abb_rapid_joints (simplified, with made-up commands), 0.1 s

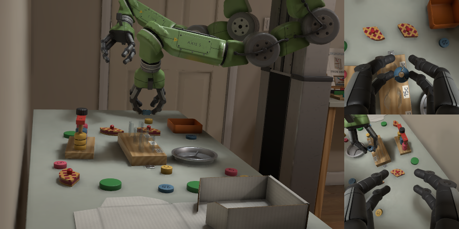R joints 39 -29 89 55 119 -158 78, 448 -274 255, 30 64 -71, 90 -43 0, 48, tips 18 -32 146, 18 32 147, -18 32 147, -18 -32 147. L joints -16 -41 93 47 67 -118 49, 394 -16 125, -9 -45 -89, -98 18 1, 25, tips 19 20 147, 18 -20 147, -18 -22 147, -18 22 147. Torso joints 702. Base. Camera 778 1387 418, -31 -93 -21, -95 30 7
T_ROB_R: MoveAbsJ [39.1,-29.1,89.1,54.8,119.0,-158.1,78.2], v10, fine, tool0;
T_ROB_R: g_MoveTo 47.8;
T_ROB_R: Set_thumb [18.4,-31.7,146.2];
T_ROB_R: Set_index [18.4,32.0,146.5];
T_ROB_R: Set_middle [-18.4,32.1,146.6];
T_ROB_R: Set_ring [-18.4,-32.0,146.9];
T_ROB_L: MoveAbsJ [-16.5,-41.3,93.4,46.9,67.1,-117.8,49.4], v10, fine, tool0;
T_ROB_L: g_MoveTo 24.7;
T_ROB_L: Set_thumb [18.5,20.3,146.8];
T_ROB_L: Set_index [18.4,-20.4,146.9];
T_ROB_L: Set_middle [-18.4,-21.9,146.8];
T_ROB_L: Set_ring [-18.4,21.9,146.9];
Set_torso [702.5];
Set_base [0.0,0.0,0.0];

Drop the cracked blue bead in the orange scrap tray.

T_ROB_R: MoveAbsJ [39.0,-29.0,89.0,54.8,118.9,-158.0,78.2], v10, fine, tool0;
T_ROB_R: g_MoveTo 47.5;
T_ROB_R: Set_thumb [18.4,-31.8,146.2];
T_ROB_R: Set_index [18.4,32.2,146.5];
T_ROB_R: Set_middle [-18.4,32.4,146.4];
T_ROB_R: Set_ring [-18.4,-32.3,146.9];
T_ROB_L: MoveAbsJ [-23.6,-42.4,94.2,46.2,69.5,-119.4,48.7], v300, fine, tool0;
T_ROB_L: Set_thumb [18.5,20.2,146.9];
T_ROB_L: Set_index [18.4,-20.5,147.0];
T_ROB_L: Set_middle [-18.4,-15.7,144.9];
T_ROB_L: Set_ring [-18.4,15.8,145.2];
Set_base [0.0,-0.1,0.0];
